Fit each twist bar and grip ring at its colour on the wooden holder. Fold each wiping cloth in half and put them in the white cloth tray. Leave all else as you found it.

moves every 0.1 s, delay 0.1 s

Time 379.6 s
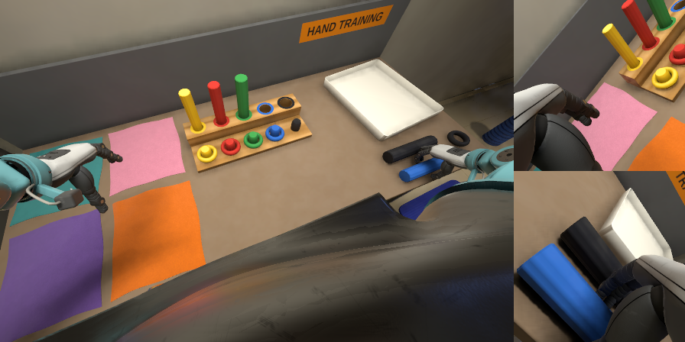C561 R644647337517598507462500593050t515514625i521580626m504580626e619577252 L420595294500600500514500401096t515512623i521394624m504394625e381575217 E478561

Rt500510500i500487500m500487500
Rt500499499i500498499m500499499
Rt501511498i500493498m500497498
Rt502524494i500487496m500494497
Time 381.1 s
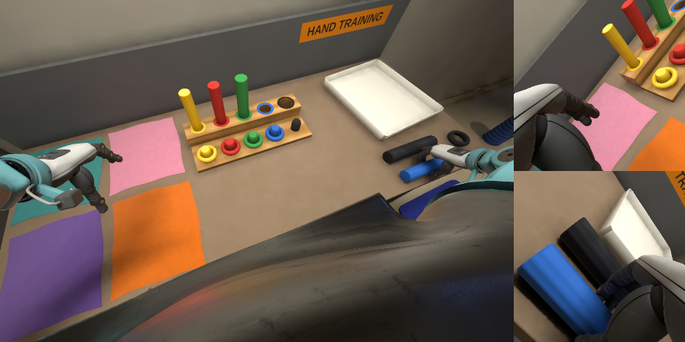C561 R644646337516598507462500592035t515522624i521572625m504572625e619576251 L420595294500600500514500401096t515512623i521394624m504394625e380575217 E478561

R498458501500501501500
R488460506501503505500e508483493
R477468511501504509500e505488496
R469476515501505512500e503494501
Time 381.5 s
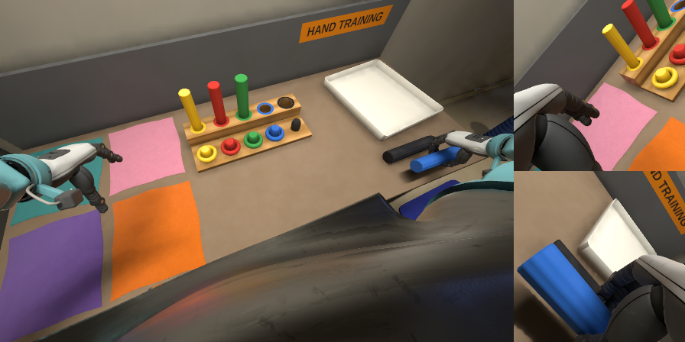C561 R643632338515599507463499593035t516522624i521572625m504572625e623569248 L420595294500600500514500401096t515512623i521394624m504394625e381575217 E478561

R465482517502506513500
R464485517502506513500
R464485517502507514500
R463484517502507514500
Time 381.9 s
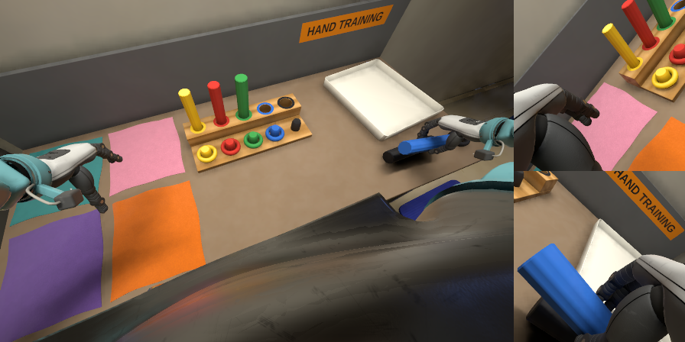C561 R627622344497600508473491596035t516522624i521572625m504572625e623568249 L420595294500600500514500401096t515512623i521394624m504394625e381575217 E478561

R462485517502506514500
R463485517502506514500
R464485517502506514500
R463485517502507514500
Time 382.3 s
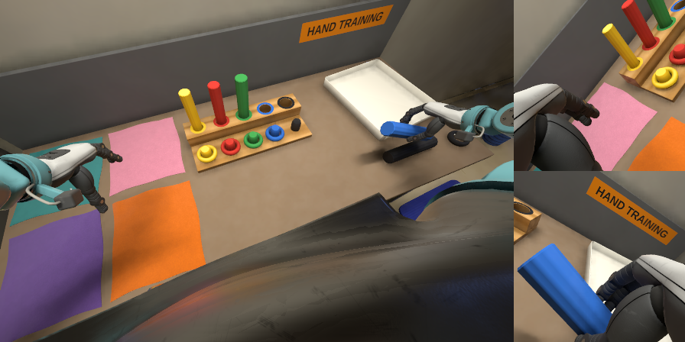C561 R611616352477597512485484598035t516522624i521571625m504572625e623570252 L420595294500600500514500401096t515512623i521394624m504394625e381575217 E478561

R463486516502507514500
R463487516502507514500e497506509
R462489516502507514500e497506510
R462490516503506514500t501531490m501489497
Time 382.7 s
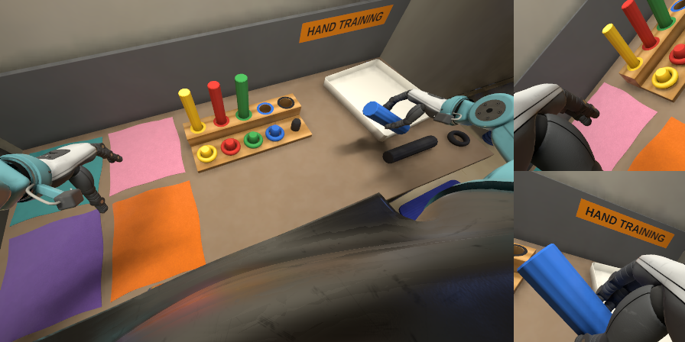C561 R594610359459590517499481598035t515522624i521571625m504572625e621573255 L420595294500600500514500401096t515512623i521394624m504394625e381575217 E478561

R463492515503506514500
R465494514502507514500
R465496514502507514500
R465498514502507514500
